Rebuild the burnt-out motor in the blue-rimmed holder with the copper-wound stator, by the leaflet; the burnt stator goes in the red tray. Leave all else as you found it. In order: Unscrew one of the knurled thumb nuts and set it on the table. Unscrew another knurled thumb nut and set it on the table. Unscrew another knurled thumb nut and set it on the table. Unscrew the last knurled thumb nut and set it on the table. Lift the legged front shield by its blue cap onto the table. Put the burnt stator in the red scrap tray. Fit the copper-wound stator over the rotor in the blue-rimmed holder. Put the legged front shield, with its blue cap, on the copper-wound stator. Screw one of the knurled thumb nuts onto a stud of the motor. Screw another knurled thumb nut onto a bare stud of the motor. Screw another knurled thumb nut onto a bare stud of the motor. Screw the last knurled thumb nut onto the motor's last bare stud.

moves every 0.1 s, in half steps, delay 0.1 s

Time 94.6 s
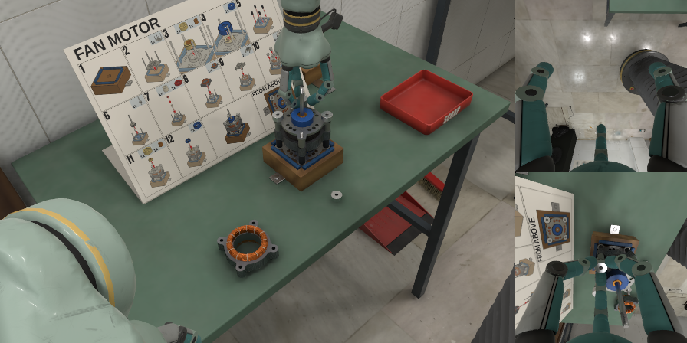C546 R511636431500600500542500409015t500484645i514508646m487508646e581573436 L467610286500600500536500593142t500582647i571459647m429459647e508557228

R501498498500522500500
R501498498500588500500
R503498499500630500500
R503498499500650500500i498500500
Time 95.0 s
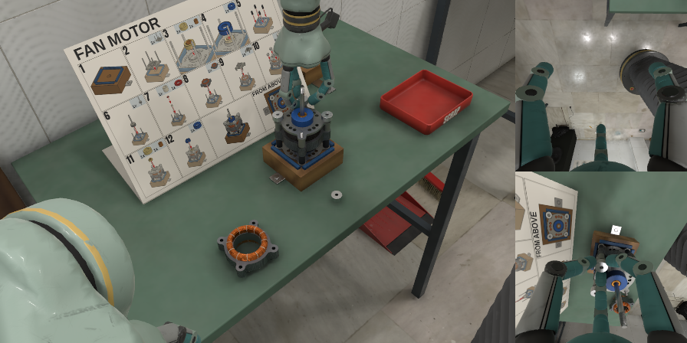C546 R510636431500600500525500403018t500483645i516508646m486508646e581573436 L467610286500600500536500593142t500582647i571459647m429459647e508557228

R503498499500658500500i498500499
R504498498500652500500t500497501i500501500m503499500
R504496498500612500500m503499501
R503496499500556500500t500500501i498500499m501500499
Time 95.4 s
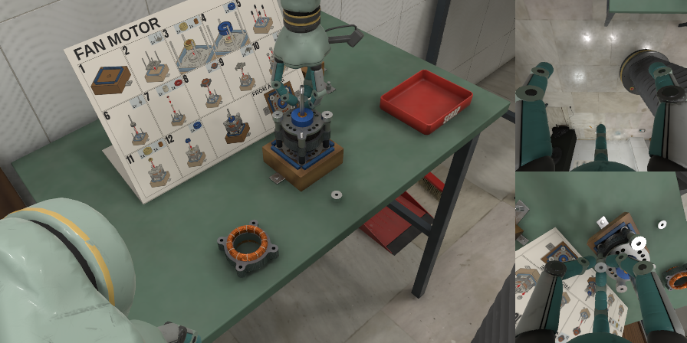C546 R510636431500600500445500416019t500482646i515508646m486508646e581576437 L467610286500600500536500593142t500582647i571459647m429459647e508557228

R503498499500478500500t500505498i493498497m505496496
R503498499500414500500t500509496i488496495m510493494
R503498499500370500500t500508496i488495495m511492494
R503496499500350500500t500504499i494496497m506496497
